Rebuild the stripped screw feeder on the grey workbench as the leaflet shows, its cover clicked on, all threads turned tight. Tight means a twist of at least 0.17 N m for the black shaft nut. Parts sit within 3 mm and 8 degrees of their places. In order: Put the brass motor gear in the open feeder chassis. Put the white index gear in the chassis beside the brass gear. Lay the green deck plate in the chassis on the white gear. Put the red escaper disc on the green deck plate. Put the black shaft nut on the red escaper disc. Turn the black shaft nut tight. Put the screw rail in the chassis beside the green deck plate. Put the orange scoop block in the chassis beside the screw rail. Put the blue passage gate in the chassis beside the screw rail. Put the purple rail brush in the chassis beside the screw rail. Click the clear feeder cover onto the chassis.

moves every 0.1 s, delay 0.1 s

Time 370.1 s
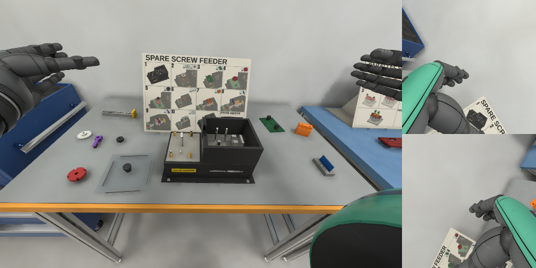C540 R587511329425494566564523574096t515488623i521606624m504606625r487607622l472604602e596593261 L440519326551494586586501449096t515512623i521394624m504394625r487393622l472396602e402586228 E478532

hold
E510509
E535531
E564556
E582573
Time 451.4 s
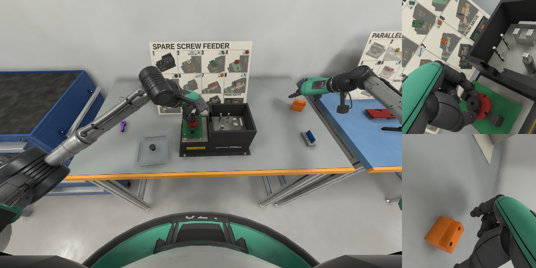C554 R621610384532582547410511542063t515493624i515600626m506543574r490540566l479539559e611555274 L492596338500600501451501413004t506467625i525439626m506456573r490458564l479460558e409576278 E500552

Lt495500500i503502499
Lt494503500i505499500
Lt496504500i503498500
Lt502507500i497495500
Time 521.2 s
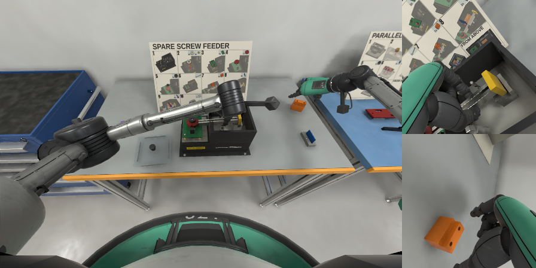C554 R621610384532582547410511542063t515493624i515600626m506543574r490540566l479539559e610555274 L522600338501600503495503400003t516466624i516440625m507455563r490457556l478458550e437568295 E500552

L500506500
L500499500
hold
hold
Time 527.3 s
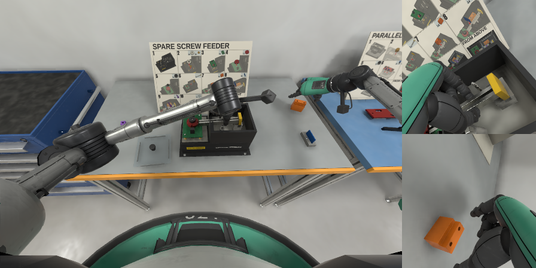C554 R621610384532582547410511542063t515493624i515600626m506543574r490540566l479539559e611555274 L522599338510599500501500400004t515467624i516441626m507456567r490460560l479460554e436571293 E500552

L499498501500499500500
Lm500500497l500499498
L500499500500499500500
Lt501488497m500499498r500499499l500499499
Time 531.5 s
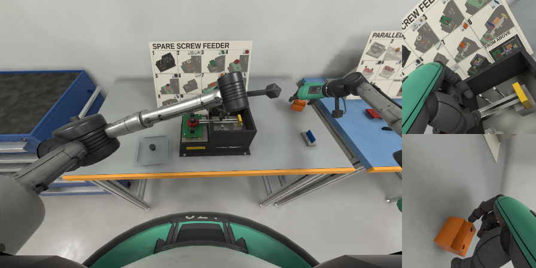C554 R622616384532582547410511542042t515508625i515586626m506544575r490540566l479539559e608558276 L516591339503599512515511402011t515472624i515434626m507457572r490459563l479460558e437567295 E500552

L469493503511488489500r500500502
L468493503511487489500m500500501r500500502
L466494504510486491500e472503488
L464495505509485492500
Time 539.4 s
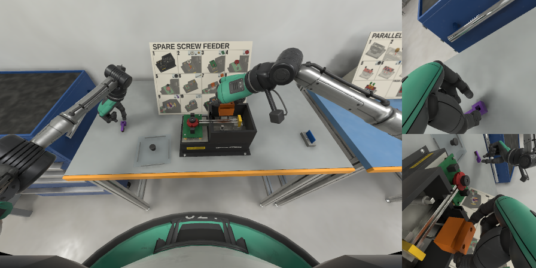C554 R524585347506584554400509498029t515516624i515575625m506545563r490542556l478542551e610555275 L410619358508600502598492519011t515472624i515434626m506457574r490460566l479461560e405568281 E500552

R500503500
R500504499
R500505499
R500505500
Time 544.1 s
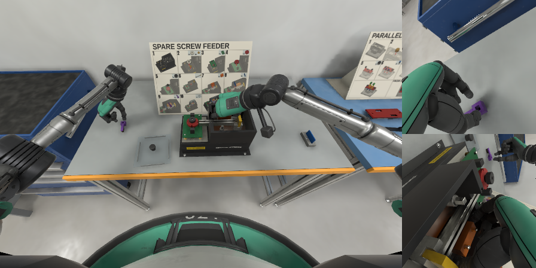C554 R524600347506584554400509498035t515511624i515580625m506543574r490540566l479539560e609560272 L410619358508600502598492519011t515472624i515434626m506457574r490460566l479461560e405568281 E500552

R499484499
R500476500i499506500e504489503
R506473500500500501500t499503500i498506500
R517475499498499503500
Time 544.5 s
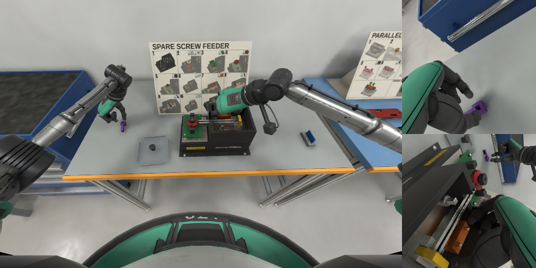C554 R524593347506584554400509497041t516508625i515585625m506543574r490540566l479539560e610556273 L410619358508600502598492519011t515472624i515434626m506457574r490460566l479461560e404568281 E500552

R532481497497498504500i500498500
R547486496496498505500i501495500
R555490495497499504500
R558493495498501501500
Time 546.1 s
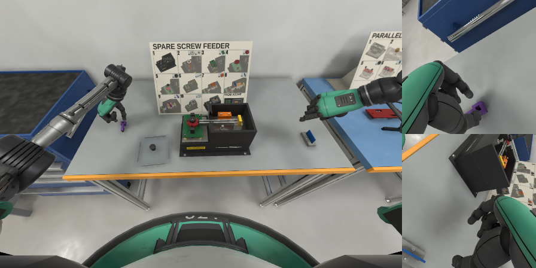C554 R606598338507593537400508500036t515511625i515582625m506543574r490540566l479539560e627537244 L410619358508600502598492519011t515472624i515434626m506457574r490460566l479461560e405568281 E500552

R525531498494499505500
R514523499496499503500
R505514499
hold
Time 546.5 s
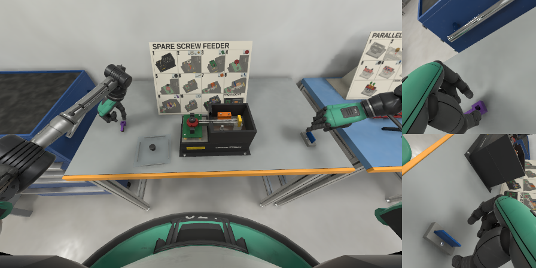C554 R615610337499595530400500497036t515511625i515582625m506543574r490540566l479539560e625544248 L410619358508600502598492519011t515472624i515434626m506457574r490460566l479461560e404568281 E500552

hold
hold
hold
R499503502500501500500t500503499i500495500
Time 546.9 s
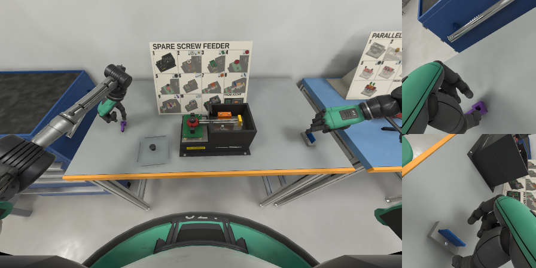C554 R615611336499595530400500497036t515511625i515582625m506543574r490540566l479539560e626544248 L410619358508600502598492519011t515472624i515434626m506457574r490460566l479461560e405568281 E500552

R498507503499502500500t500508499i500489500e499499504
R498509502t500510500i500488501e499499504
R500508501500501500500t500511500i500489500e499502501
R500511499t500510500i500489500
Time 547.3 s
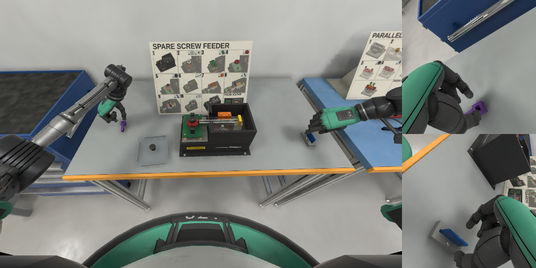C554 R615613337500596529400500499023t515520624i515571626m506543574r490540566l479539560e625544250 L410619358508600502598492519011t515472624i515434626m506457574r490460566l479461560e405568281 E500552

R500512499t500510500i500494500
R499510500t500503500i500496500
R500507500t500503500
Ri500496499
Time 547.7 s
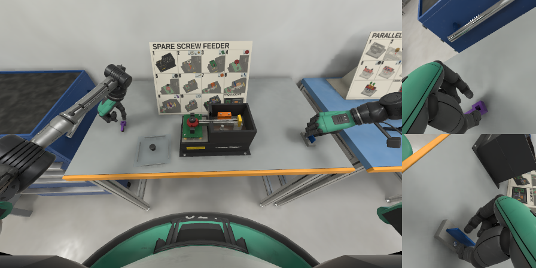C554 R615618337500596529400500500010t515529624i515563626m506543574r490540566l479539560e625546250 L410619358508600502598492519011t515472624i515434626m506457574r490460566l479461560e405568281 E500552

Rt500509498i501489497m500500498r500500498l500500498
Rt500501500i500498500m500501500r500500499l501500500
Rt501508498i501494498m500500499r500500499l500500499
Rt500499501i500503502m500500501r500500501l500500501
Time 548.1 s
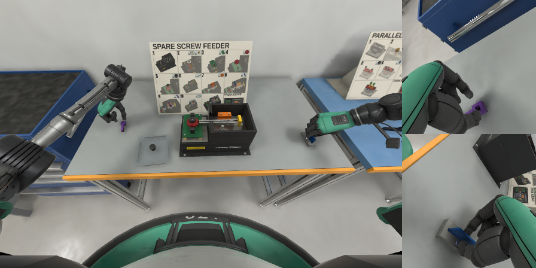C554 R615618337500596529400500500002t515533624i516557624m506544573r490540565l479539559e625546250 L410619358508600502598492519011t515472624i515434626m506457574r490460566l479461560e405568281 E500552

Rt500502501i500499501
Rt499501501
Rt499504500i500496500
Rt500505500i501495500
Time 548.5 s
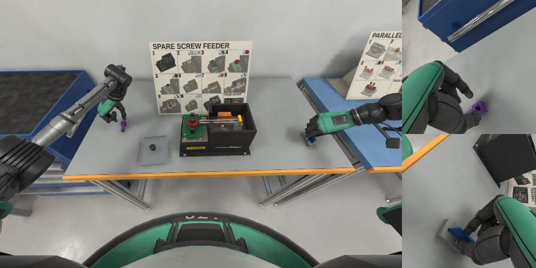C554 R615618337500596529400500500000t515536624i516557625m506544574r490540566l478539559e625546250 L410619358508600502598492519011t515472624i515434626m506457574r490460566l479461560e405568281 E500552

Rt500505500
Rt500501500i500497500
R500496500t500504498i500495498m500500499r500500499l501500499
R500491500t501506497i501492496m500500497r500500497l501500497
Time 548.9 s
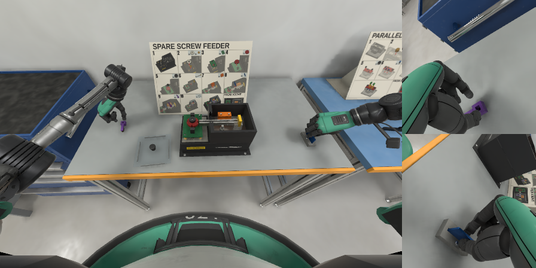C554 R615618337500596529400500500000t515538625i516554626m506544574r490540566l478539560e625546250 L410619358508600502598492519011t515472624i515434626m506457574r490460566l479461560e405568281 E500552

R499485500t501507497i501493497
R498479500t501508498i501492498m500500497r500500497
R491473500m500500497r500500497l500500498
R484467501m500500497l500500498
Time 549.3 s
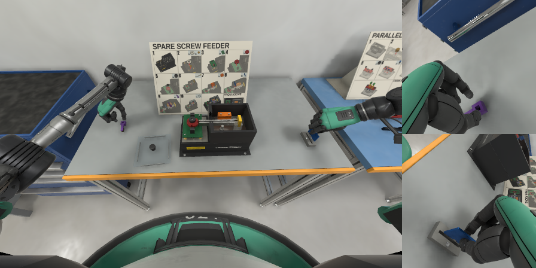C554 R614611337500596529400500500000t515539624i516553626m506544570r490540562l479539557e625544249 L410619358508600502598492519011t515472624i515434626m506457574r490460566l479461560e405568281 E500552

R475462501m500500497r500500497l500500498
R469459501m500500497l500501498
R464459501500500500500
R461461501m500501498r500501498l500501498
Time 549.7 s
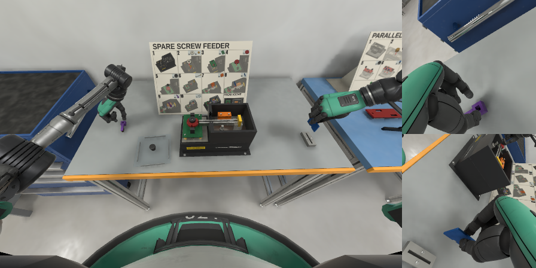C554 R603595338500596529400500500000t515538624i516553626m506544567r490540559l479540554e627539246 L410619358508600502598492519011t515472624i515434626m506457574r490460566l479461560e405568281 E500552

R458464502
R455468502
R452473501m500500499r500502499
R450478501
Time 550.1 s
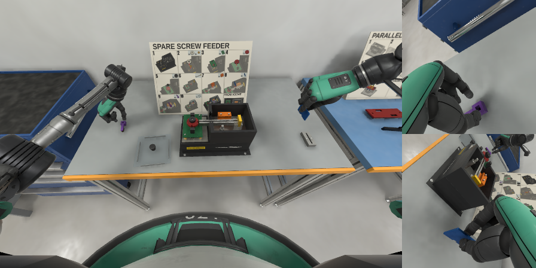C554 R585581338500596529400500500000t515539624i516553626m506545565r490541558l478541552e627537247 L410619358508600502598492519011t515472624i515434626m506457574r490460566l479461560e405568281 E500552

R448484501501500500500
R446489501e493509520
R444494501e490509525
R444497501
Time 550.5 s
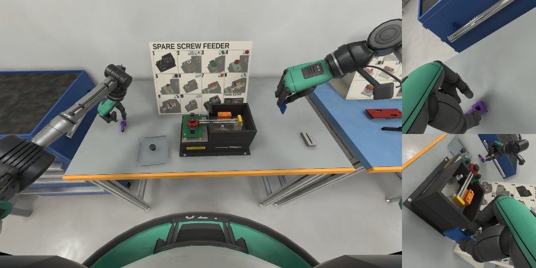C554 R563576339501596529400501500000t515539624i516553626m506545564r490542557l478541552e624541254 L410619358508600502598492519011t515472624i515434626m506457574r490460566l479461560e405568281 E500552

R444500501
R444502501
R445503501
R445505500
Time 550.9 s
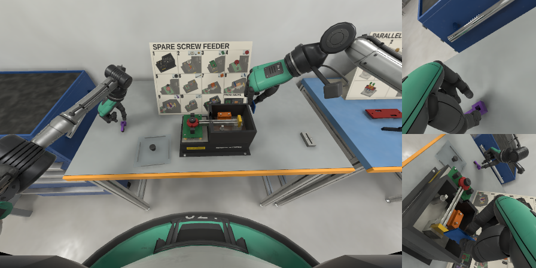C554 R539576340500596529400501500000t515539624i516553626m506545564r490542557l478541552e618547267 L410620358508600502598492519011t515472624i515434626m506457574r490460566l479461560e405568281 E500552

R445506500e475510530
R447508500e474508529
R457510501
R468512501
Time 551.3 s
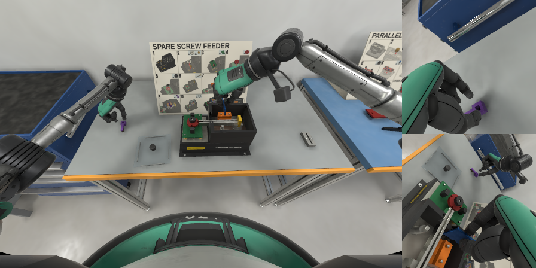C554 R517579340500596528400501500000t515539624i516553626m506545564r490542557l478541552e607551280 L410619358508600502598492519011t515472624i515434626m506457574r490460566l479461560e405568281 E500552

R483512500501500501500
R494510499
R500506499
hold
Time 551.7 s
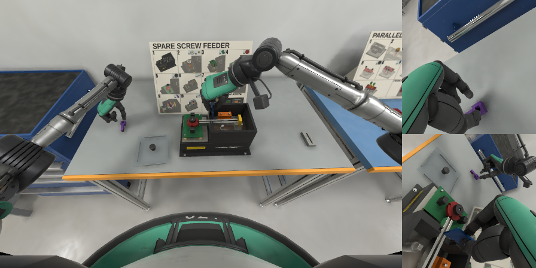C554 R511584340500596529400500500000t515539624i516553626m506545564r490542557l478541552e602554284 L410619358508600502598492519011t515472624i515434626m506457574r490460566l479461560e405568281 E500552

R500500500
hold
hold
hold
R500499499499500502500
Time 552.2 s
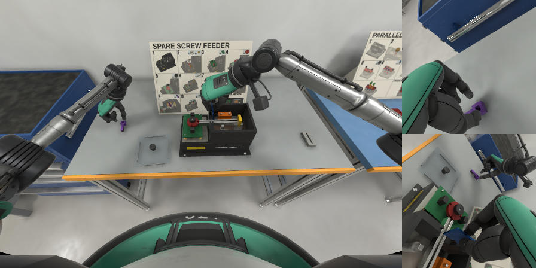C554 R511584340500596529400500500000t515539624i516553626m506545564r490542557l478541552e602554284 L410619358508600502598492519011t515472624i515434626m506457574r490460566l479461560e405568281 E500552

R500499499499501505500
R501500499498502507500
R501501499497503508500
R500500499497503508500
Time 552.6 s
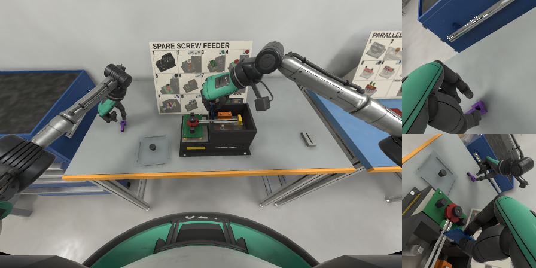C554 R510584340495596528400494501000t515539624i516553626m506545564r490542557l478541552e603555282 L410619358508600502598492519011t515472624i515434626m506457574r490460566l479461560e405568281 E500552

R500500499498502507500
hold
hold
hold
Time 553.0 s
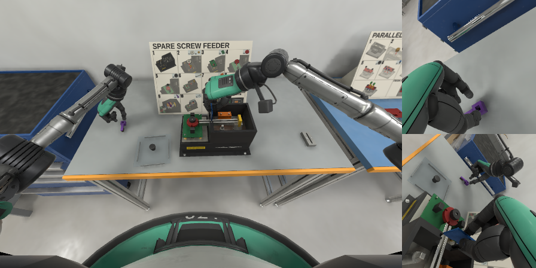C554 R510584339487596525401485504000t515539624i516553626m506545564r490542557l478541552e605557279 L410619358508600502598492519011t515472624i515434626m506457574r490460566l479461560e405568281 E500552

R500500501498500500500
R500500502495500499500
R499500503492500499500
R499500503492500499500
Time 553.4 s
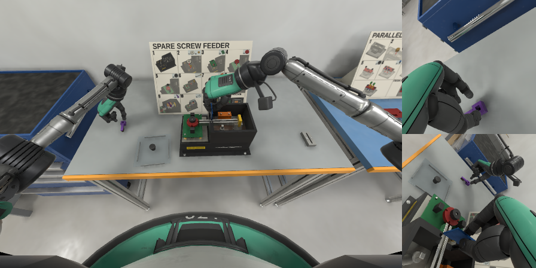C554 R510584340487597521401486505000t515539624i516553626m506545564r490542557l478541552e604557280 L410619358508600502598492519011t515472624i515434626m506457574r490460566l479461560e405568281 E500552

R499501502494500499500
R500501501497500499500
R500502500
R500503499
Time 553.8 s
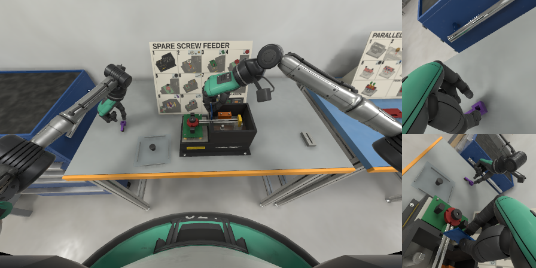C554 R510585340488598513401487506000t515539624i516553626m506545564r490542557l478541552e602557283 L410619358508600502598492519011t515472624i515434626m506457574r490460566l479461560e405568281 E500552

R500504500
R500504501
R500503501502500500500
R500503499504500500500
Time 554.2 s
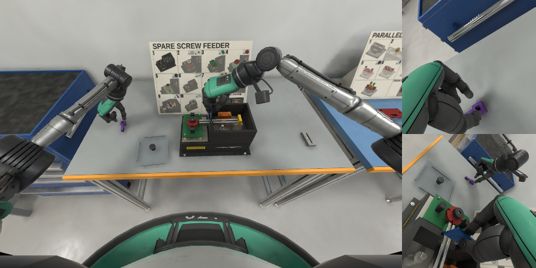C554 R510587341488598514401487506000t515539624i516553626m506545564r490542557l478541552e601557283 L410619358508600502598492519011t515472624i515434626m506457574r490460566l479461560e405568281 E500552

R501504498506500500500
R500504497507500501500
R500503496506500501500
hold
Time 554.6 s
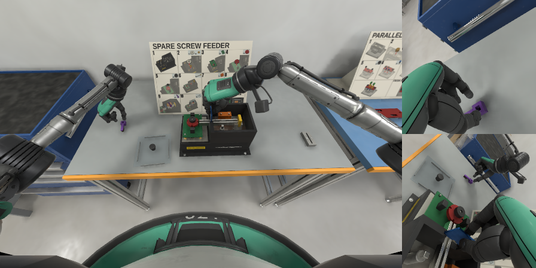C554 R510588340488597522401486505000t515538624i516553626m506545564r490542557l478541552e603558281 L410619358508600502598492519011t515472624i515434626m506457574r490460566l479461560e405568281 E500552

hold
hold
R500501500
R500503500500499500500
R500504500
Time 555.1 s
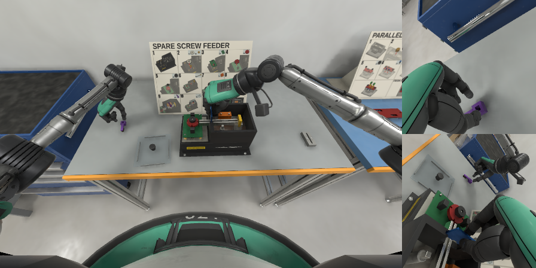C554 R510589340488596523401486504000t515539624i516553626m506545564r490542557l478541552e604558280 L410619358508600502598492519011t515472624i515434626m506457574r490460566l479461560e405568281 E500552

R500504500
R500505500
R500505500
R500504500
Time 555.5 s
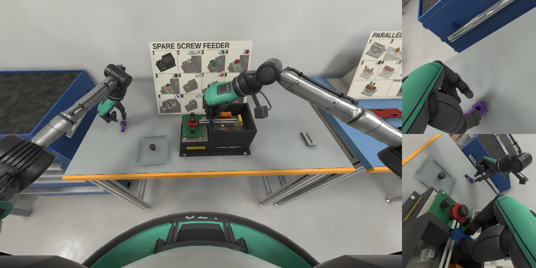C554 R510591340488596523401486504000t515539624i516553626m506545564r490542557l478541552e604559279 L410619358508600502598492519011t515472624i515434626m506457574r490460566l479461560e405568281 E500552

R500503500
R500503500
hold
R500500500
hold
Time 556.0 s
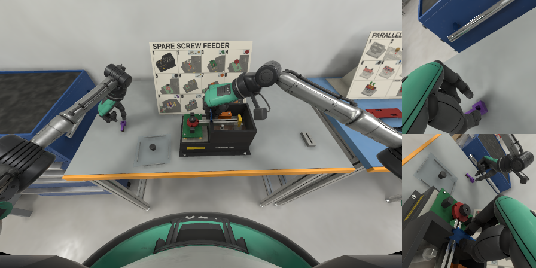C554 R510592340487596523401486504000t515539624i516553626m506545564r490542557l478541552e604560279 L410619358508600502598492519011t515472624i515434626m506457574r490460566l479461560e405568281 E500552

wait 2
R500500500
Rt502507498
hold
Le494490502
Le490482504
Le489478505
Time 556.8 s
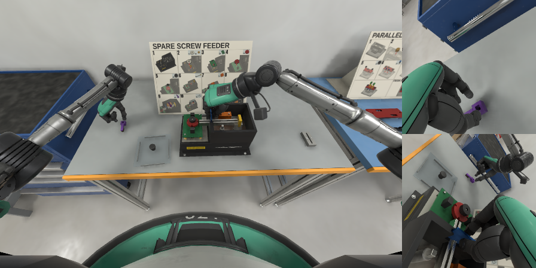C554 R510592340488596523401486504000t515538624i516553626m506545564r490542557l478541552e604559279 L410619358508600502598492519011t515472624i515434626m506457574r490460566l479461560e404567281 E500552

Le490478505
L500499500e492477506
Le494477506
Le495477506
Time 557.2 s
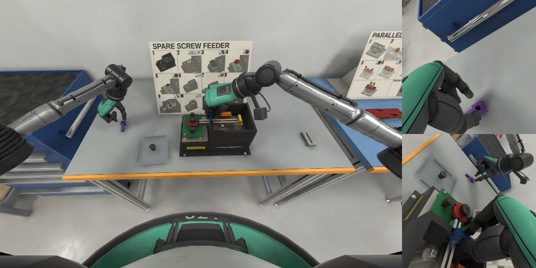C554 R510592340488596523401486504000t515538624i516553626m506545564r490542557l478541552e604559279 L410619358508600502598492519011t515472624i515434626m506457574r490460566l479461560e399555284 E500552

Le496477506
Le498478507
Le499477506
Le501477507
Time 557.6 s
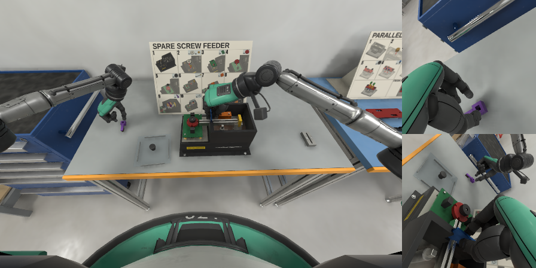C554 R510592340488596523401486504000t515538624i516553626m506545564r490542557l478541552e604559279 L410619358508600502598492520011t515472624i515434626m506457574r490460566l479461560e398548286 E500552

Le503477508
Le504478507
Le505478507
Le505484506
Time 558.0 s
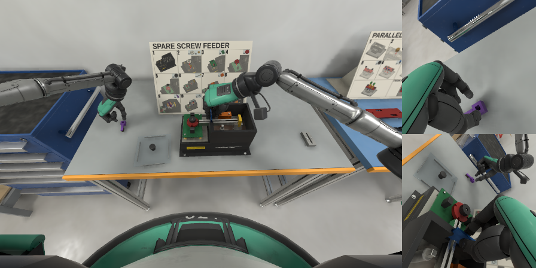C554 R510592340488596523401486504000t515538624i516553626m506545564r490542557l478541552e604559279 L410619358508600502598492520011t515472624i515434626m506457574r490460566l479461560e399539289 E500552

hold
hold
hold
Rt502506498i501493497 L501503499t500502500i500499499
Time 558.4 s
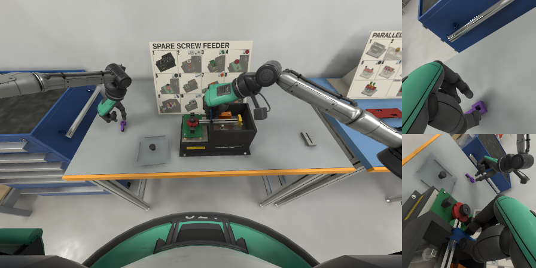C554 R510592340488596523401486504000t515538624i516553626m506545564r490542557l478541552e604559279 L410619358508600501598492520011t515472624i515434626m506457574r490460566l479461560e400534290 E500552

Rt501503499i501497499 L503507498500501500500t500506500i500495499
Rt500499500i500501500 L503512498i500495500
Rt500499500i500501500 L502513498
Rt500498500i499502500 L501511499
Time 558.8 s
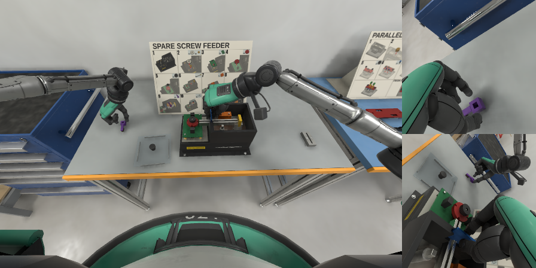C554 R510592340488596523401486504000t515537624i516554626m506545564r490542557l478541552e604559279 L411623357508600501598492519019t515477624i515429625m506457574r490460566l479461560e401536291 E500552

R500498500t500498500i499502500 L501507499
R500494500t500496500i499505500m500500501 L500504500
R500488500t500495500i499507500m500501503r500499502l500500502
R504483500502500500500t500497500m500501504r500497504l501498503 Li500499500
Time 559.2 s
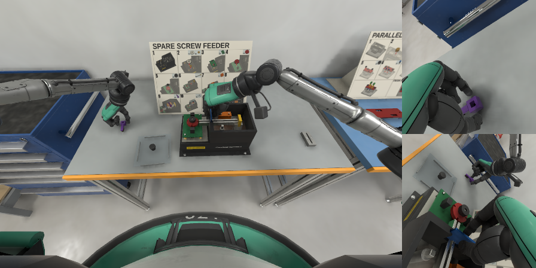C554 R510590340487596523401486504001t515534624i516557626m506545565r490542557l478541552e604559279 L411625357508600502598492519019t515477624i515430625m506457574r490460566l479461560e401537291 E500552

R511480501504500499500m500499506r500498506l500499505
R523482501509501499500i500501500
R534485501513501500500m500500503r500501503l500500503
R544490501513500499500m500500502r500500502 Li499498500
